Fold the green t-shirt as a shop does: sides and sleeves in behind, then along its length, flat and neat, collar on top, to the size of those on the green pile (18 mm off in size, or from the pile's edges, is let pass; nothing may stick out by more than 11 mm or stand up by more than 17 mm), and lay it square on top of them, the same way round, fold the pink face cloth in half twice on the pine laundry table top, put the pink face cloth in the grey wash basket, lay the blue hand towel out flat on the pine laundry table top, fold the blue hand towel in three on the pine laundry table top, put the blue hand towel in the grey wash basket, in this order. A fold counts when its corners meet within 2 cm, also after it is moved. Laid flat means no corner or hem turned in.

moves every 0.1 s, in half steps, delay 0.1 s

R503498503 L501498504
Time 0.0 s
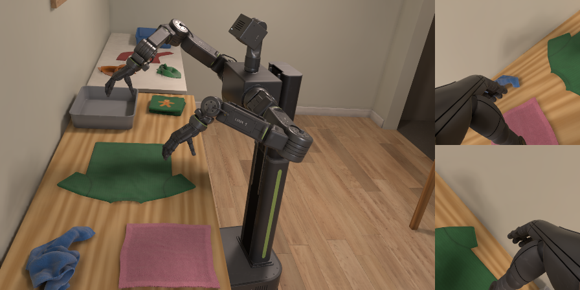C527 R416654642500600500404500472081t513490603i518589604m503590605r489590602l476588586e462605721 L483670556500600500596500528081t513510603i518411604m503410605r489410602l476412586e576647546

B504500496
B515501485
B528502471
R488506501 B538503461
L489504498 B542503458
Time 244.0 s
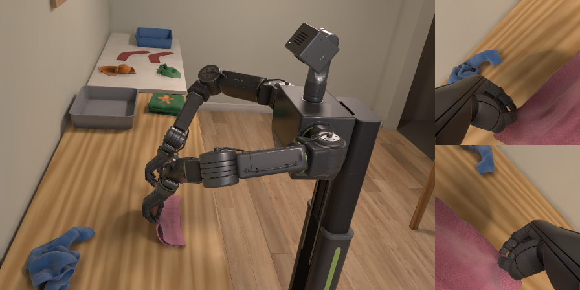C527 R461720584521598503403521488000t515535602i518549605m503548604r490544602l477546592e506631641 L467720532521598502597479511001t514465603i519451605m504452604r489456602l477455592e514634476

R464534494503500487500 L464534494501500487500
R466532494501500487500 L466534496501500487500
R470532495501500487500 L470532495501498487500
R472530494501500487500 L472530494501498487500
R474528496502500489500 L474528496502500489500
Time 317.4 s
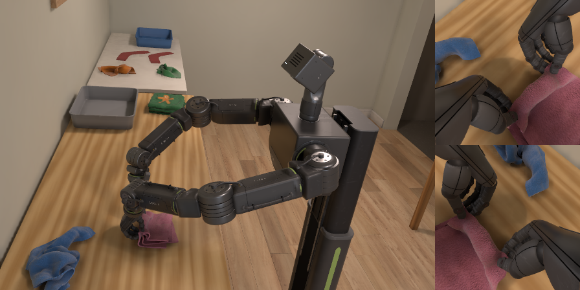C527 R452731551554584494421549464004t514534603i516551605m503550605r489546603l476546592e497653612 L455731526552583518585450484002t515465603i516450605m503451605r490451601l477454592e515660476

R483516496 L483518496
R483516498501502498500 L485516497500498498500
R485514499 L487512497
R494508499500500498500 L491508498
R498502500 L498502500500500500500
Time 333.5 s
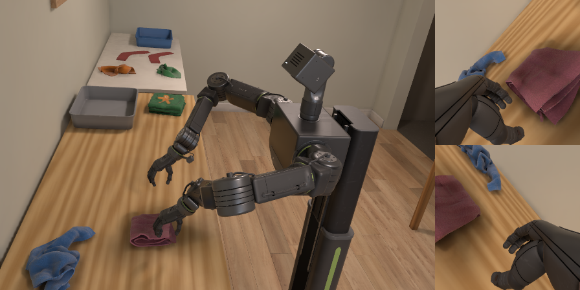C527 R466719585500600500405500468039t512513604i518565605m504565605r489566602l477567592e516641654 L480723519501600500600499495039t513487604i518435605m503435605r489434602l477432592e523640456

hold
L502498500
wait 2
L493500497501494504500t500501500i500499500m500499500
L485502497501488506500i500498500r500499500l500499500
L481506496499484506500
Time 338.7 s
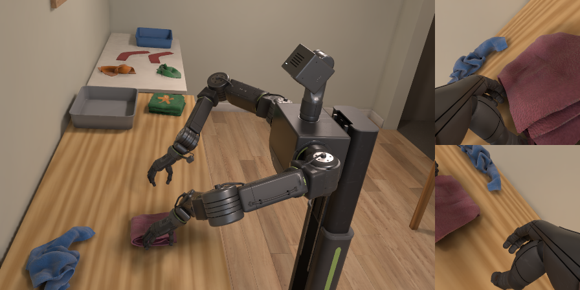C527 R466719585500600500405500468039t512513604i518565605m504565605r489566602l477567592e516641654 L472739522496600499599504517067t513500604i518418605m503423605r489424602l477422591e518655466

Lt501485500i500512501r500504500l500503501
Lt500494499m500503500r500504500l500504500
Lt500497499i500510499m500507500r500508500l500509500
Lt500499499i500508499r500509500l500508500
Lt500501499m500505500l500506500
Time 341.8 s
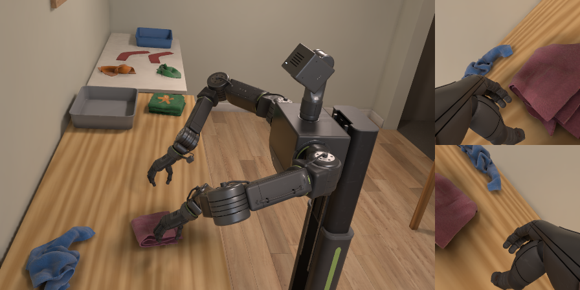C527 R466719585500600500405500468039t512513604i518565605m504565605r489566602l477567592e516641654 L481729520493600499599507510044t512489605i518433605m503433605r489432602l477431592e521649459

L530476505502518489500
L526480504500516490500
L519488504501512494500
Le500486500
hold
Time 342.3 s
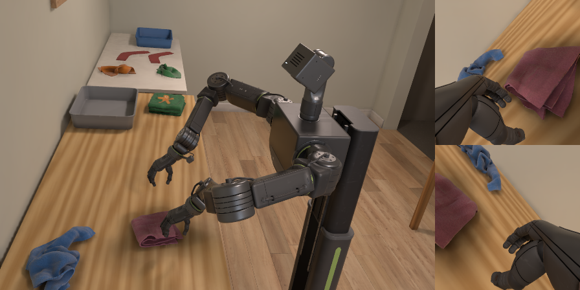C527 R466719585500600500405500468039t512513604i518565605m504565605r489566602l477567592e516641654 L486724521500600500600500498044t512489605i518432605m503433605r489432602l477430592e523644456

L502498500
hold
Lt501500500
Lt513494500i500491500m500496501r500499500
Lt535477495i502476496m500485501r500490500l499497499
Lt544457481i503460486m500463497r498472497l496490497
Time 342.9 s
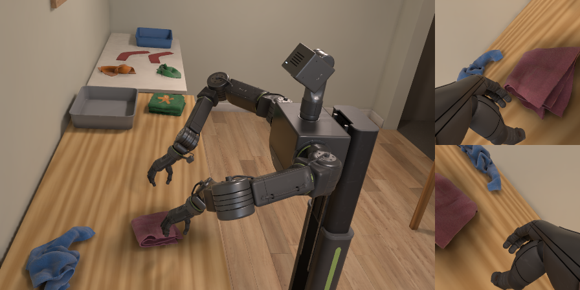C527 R466719585500600500405500468039t512513604i518565605m504565605r489566602l477567592e516641654 L486724521500600500600500498045t515488605i518430605m503432606r489432602l477430592e523642456

Lt532444467i504459479m500452487r497457487l492476488
Lt499442461i503474484m500460483r497461484l492475486
Lt488461473l494478483
Lt488481486i501496495m500491492r499490491l498492493
Lt496497499i501501500m500501501r499497496l499496496
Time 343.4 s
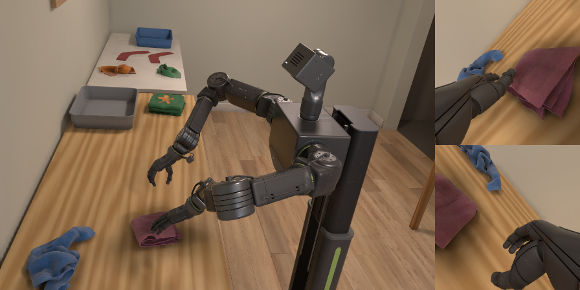C527 R466719585500600500405500468039t512513604i518565605m504565605r489566602l477567592e516641654 L486724521500600500600500498025t553418567i522383586m503378592r486384588l468403578e523642456

Lt497507509i501508507m500541516r501520512l500507506
Lt492513514i502519515m501581500r504566511l504535514
Lt484517513i502518513m501581465r506585479l512565497
Lt483513508i501517510m501550452r505562454l514560467
Lt487507502r502524453l515532461
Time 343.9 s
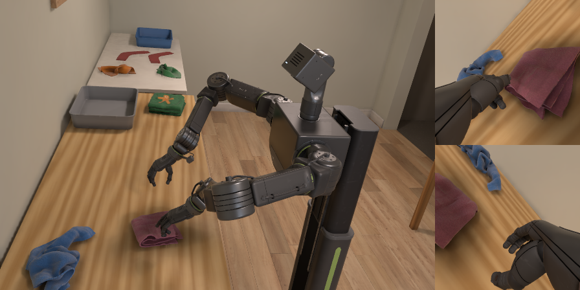C527 R466719585500600500405500468039t512513604i518565605m504565605r489566602l477567592e516641654 L486724521500600500600500498000t540425576i524398597m504453592r489445596l466437588e523642456

Lt494503501m500502488l506505473
Lt499503501m500500494l499500490
Lm500499495
Rt513504501i501509500m500504501r500501500 Lt500502500
Rt535523494i502528496m500517502r500510501l499503499 Ll501499499
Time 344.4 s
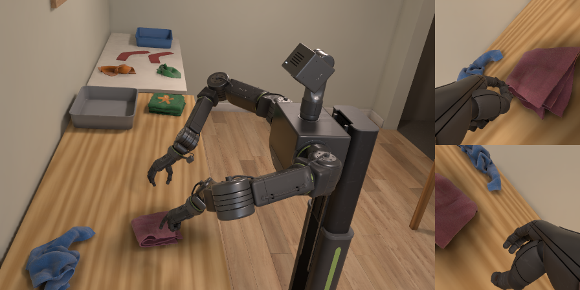C527 R466719585500600500405500468039t512513604i518565605m504565605r489566602l477567592e516641654 L486724521500600500600500498000t528434579i524407602m504467555r491469549l481469547e523642456

Rt544542481i504545484m500537498r498528498l496512497
Rt532556467i504540480m500550487r497543489l492524490
Rt499557461i502524485m500541483r497538485l492528485
Rt487538473i501510492m500523486r498529481l494523483
Rt490515489i501506494m500510491r499509493l498509493
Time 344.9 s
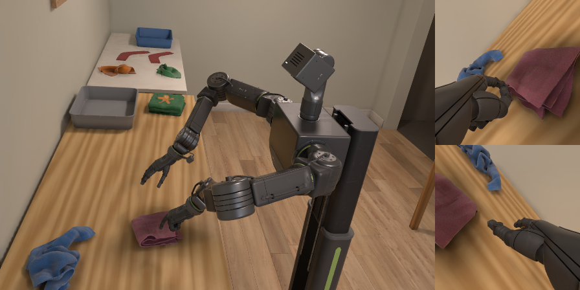C527 R466719585500600500405500468033t561569575i522614588m504616597r486607595l470590584e516641654 L486724521500600500600500498000t527434579i524407602m504466553r491469549l482468546e523642456

Rt496501501i501500500m500499501r500502498l499504497
Rt497493509i502492507m500459516r501478513l500493506
Rt491488513i502480515m501418500r504434509l504465513
Rt483484512m501419465r506417476l512436496
Rt482487508i500483510m500450451r505440453l513441467
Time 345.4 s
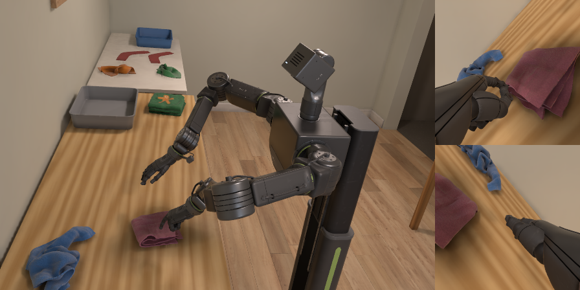C527 R466719585500600500405500468004t545580572i524609592m504582606r487592600l468589583e516641654 L486724521500600500600500498000t527434579i524407602m504466553r491469549l482468546e523642456

Rt488492503m500486466r503477457l516470459
Rt494498500l506495473
Rt498498501m500500494r500500494l499500491
R504498499t500498500m500501496r500500495l500500497 L501500498
R514498497 L499500488500508500500
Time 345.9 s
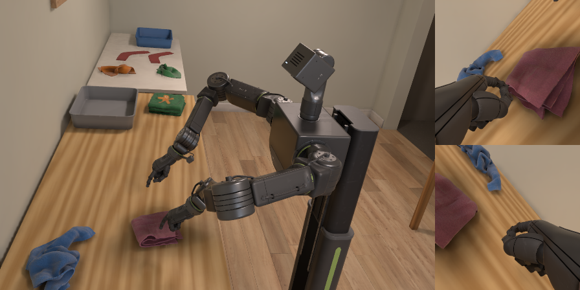C527 R466719585500600500405500468000t527568579i524593602m504533557r492531553l482532547e516641654 L486724521500600500600500498000t527434579i524407602m504466553r491469549l482468546e523642456

R524500496500502500500 L497500478500516502500
R533500492 L495498472500522502500
R537500489500502500500 L493498469501524504500e529502464
R538500485500502500500 L492500467501526504500e535512457
R539502483500504500500 L492502467501528504500e535510459
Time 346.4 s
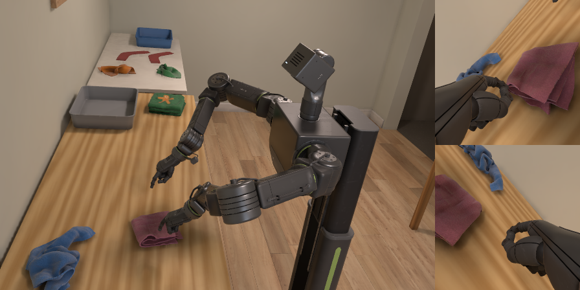C527 R470719584500600500405500469000t528565579i524592602m504534554r492531549l482532546e517642655 L485724517499600500599501486000t527434579i524407602m504466553r491469549l482468546e526642451

R542502478 L492502465501530504500e529494468
R545506475500504498500 L490504465501532506500e523480476
R548506468500504498500 L488504468501532506500
R549506464500506500500 L487506472503534505500
R550506457500506500500 L484506477503534505500
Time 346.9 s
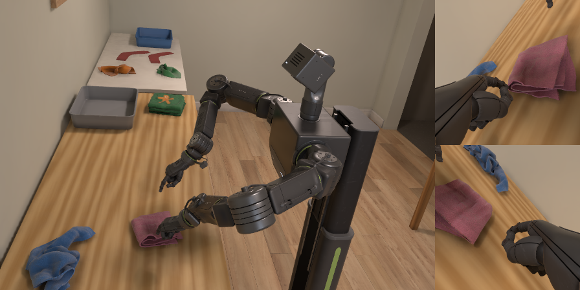C527 R480720578500600500404500471000t528565579i524592602m504534554r492531549l482532546e515644653 L482725510495600502593505463000t527434579i524407602m504466553r491469549l482468546e533640444

R548506452500506500500 L484508483503536505500
R548508443500506500500 L481510490504536507500
R550510433500508500500 L480512494504538507500
R551512422500508500500e448518401 L481516496506536507500
R551512414500508500500e443496380 L481518498506536507500
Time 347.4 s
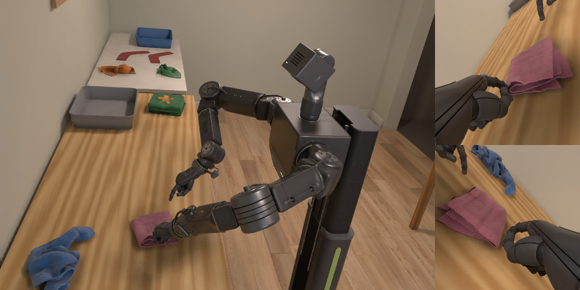C527 R490722567500600500403500476000t528565579i524592602m504534554r492531549l482532546e508649643 L478727506492599506578510439000t527434579i524407602m504466553r491469549l482468546e534639443

R547512411500508500500e447482365 L483520498507532504500
R539514413500508500500e459478362 L484520500505528505500
R531516421500508500500e473482371 L487522499505524503500
R525516430500506500500e484476382 L490520502503520503500
R517522442500506500500e493484401 L493520504502514501500
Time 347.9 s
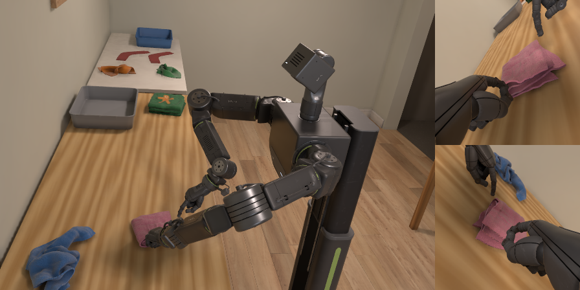C527 R500725547500600500401500483000t528565579i524592602m504534554r492531549l482532546e497647614 L473732506490599513561516422000t527434579i524407602m504466553r491469549l482468546e530641446

R509526451e499486418 L496518507500510502500
R504534458500504500500e503498427 L496518509500508500500
R501536463498504500500e506510439 L496516511500506500500
R498540467498504500500e505526460 L499516513500504500500
R497538472e505530470 L499516513
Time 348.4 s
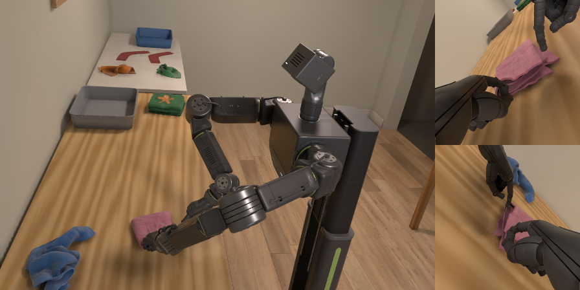C527 R501732535500600500401500487000t528565579i524592602m504534554r492531549l482532546e497645594 L472737507491599515553517417000t527434579i524407602m504466553r491469549l482468546e528644449

R498526484500502500500 L500510508498502500500
R501512494
hold
hold
hold
hold
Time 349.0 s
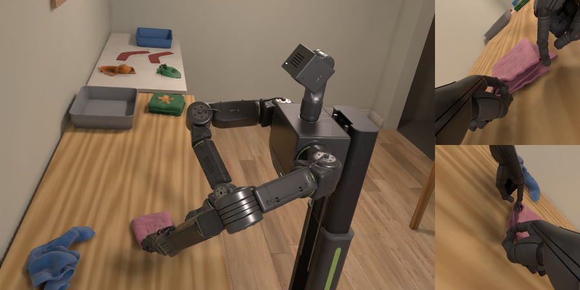C527 R501737532500600500401500488000t528565579i524592602m504534554r492531549l482532546e498650590 L472739509491599514552517416000t527434579i524407602m504466553r491469549l482468546e527646451

hold
R499500504 L501500504
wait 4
R500498502 L503498503
R496498501
R494500499 L503500505
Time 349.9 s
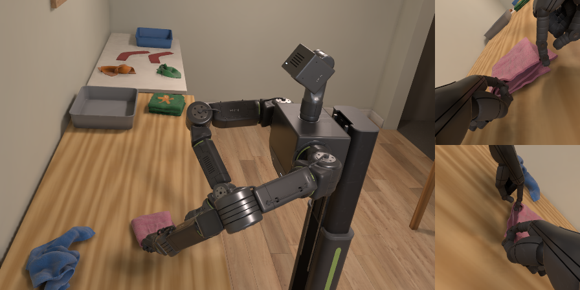C527 R500737532500600500401500488000t528565579i524592602m504534554r492531549l482532546e497650590 L471739509491599514552517416000t527434579i524407602m504466553r491469549l482468546e526647451

R494502499 L503502505500500502500
R494504499
R496504499 L501502504
R498504500 L501500504
R498504500 L501500506
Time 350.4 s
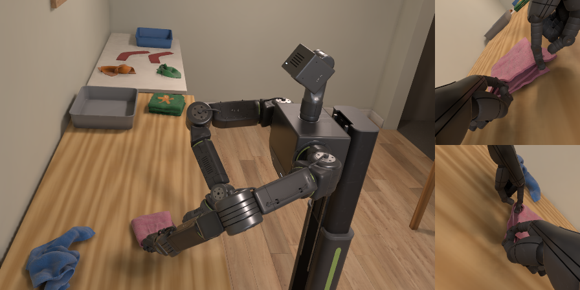C527 R499738531500600500401500488000t528565579i524592602m504534554r492531549l482532546e498650590 L472740510491598515552517416000t527434579i524407602m504466553r491469549l482468546e527648451

R499506502
R500506502 L503500503
hold
hold
hold
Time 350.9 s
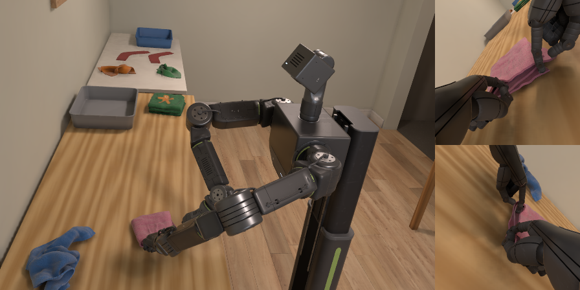C527 R498739531500600500401500488000t528565579i524592602m504534554r492531549l482532546e498651590 L472740510491598515552517416000t527434579i524407602m504466553r491469549l482468546e527648451

hold
R500500502
R500502502
R500504502
R502504501
R502504501
hold
R500502502 L500500502
